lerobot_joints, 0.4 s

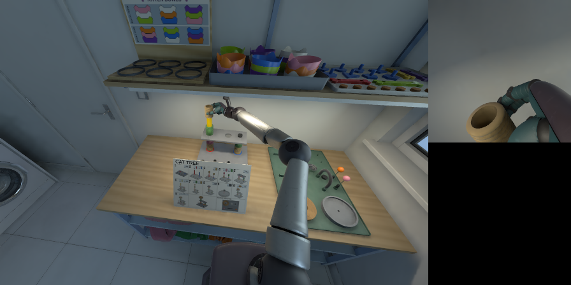R joints 13 72 64 50 -16 17 25, 822 282 380, 11 89 -44, 99 -10 5, 44, tips 15 17 124, 23 77 126, 7 76 125, -10 43 56, -22 42 51. Torso joints 772. Base. Camera 26 163 862, 72 8 -69, 11 -99 0
{"j1.pos": 13.2, "j2.pos": 72.0, "j3.pos": 64.4, "j4.pos": 49.9, "j5.pos": -16.2, "j6.pos": 17.1, "j7.pos": 24.8, "grip.pos": 46, "thumb_x.pos": 14.6, "thumb_y.pos": 17.1, "thumb_z.pos": 124.4, "index_x.pos": 23.3, "index_y.pos": 76.7, "index_z.pos": 125.6, "middle_x.pos": 6.5, "middle_y.pos": 76.1, "middle_z.pos": 125.4, "ring_x.pos": -10.2, "ring_y.pos": 43.4, "ring_z.pos": 55.8, "little_x.pos": -22.0, "little_y.pos": 42.0, "little_z.pos": 50.7, "t1.pos": 771.9, "forward.pos": 0.0, "left.pos": 0.0, "turn_left.pos": 0.0}

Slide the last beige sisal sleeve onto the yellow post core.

{"j1.pos": 13.2, "j2.pos": 72.7, "j3.pos": 64.6, "j4.pos": 49.8, "j5.pos": -16.2, "j6.pos": 16.9, "j7.pos": 24.2, "grip.pos": 30, "thumb_x.pos": 15.3, "thumb_y.pos": 34.8, "thumb_z.pos": 121.4, "index_x.pos": 22.6, "index_y.pos": 67.9, "index_z.pos": 124.5, "middle_x.pos": 6.2, "middle_y.pos": 67.5, "middle_z.pos": 123.3, "ring_x.pos": -10.5, "ring_y.pos": 43.0, "ring_z.pos": 55.9, "little_x.pos": -21.4, "little_y.pos": 41.4, "little_z.pos": 50.9, "t1.pos": 771.8, "forward.pos": 0.0, "left.pos": 0.1, "turn_left.pos": 0.0}
